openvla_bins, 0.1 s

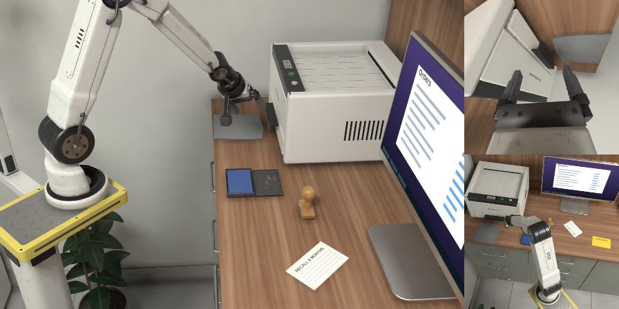R 46 -127 1369, 43 45 78, -90 13 42, 68. Camera 811, 0 -83 -55

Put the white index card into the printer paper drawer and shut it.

129 128 136 127 131 116 255
